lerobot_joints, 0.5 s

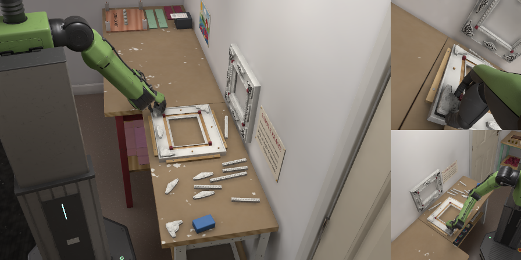R joints -10 35 87 -89 113, 304 -495 43, 3 -1 -100, -34 -94 0, 23, tips 15 20 124, 15 72 125, 6 45 63, -10 43 56. Torso joints 840. Base. Camera -1144 -103 1171, 71 -29 -64, -36 -93 3
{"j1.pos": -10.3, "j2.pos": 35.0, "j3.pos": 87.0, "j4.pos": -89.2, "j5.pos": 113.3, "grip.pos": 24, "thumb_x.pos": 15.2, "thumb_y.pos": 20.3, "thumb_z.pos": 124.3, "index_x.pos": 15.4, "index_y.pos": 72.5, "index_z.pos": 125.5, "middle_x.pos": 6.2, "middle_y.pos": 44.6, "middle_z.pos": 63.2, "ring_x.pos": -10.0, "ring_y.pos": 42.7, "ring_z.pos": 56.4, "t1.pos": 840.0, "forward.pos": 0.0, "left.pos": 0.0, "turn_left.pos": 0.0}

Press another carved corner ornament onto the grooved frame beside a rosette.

{"j1.pos": -9.8, "j2.pos": 34.6, "j3.pos": 86.1, "j4.pos": -89.0, "j5.pos": 112.8, "grip.pos": 8, "thumb_x.pos": 15.9, "thumb_y.pos": 33.9, "thumb_z.pos": 121.9, "index_x.pos": 16.5, "index_y.pos": 58.8, "index_z.pos": 122.9, "middle_x.pos": 6.2, "middle_y.pos": 44.1, "middle_z.pos": 63.5, "ring_x.pos": -10.0, "ring_y.pos": 42.7, "ring_z.pos": 56.3, "t1.pos": 840.0, "forward.pos": 0.0, "left.pos": 0.0, "turn_left.pos": 0.0}
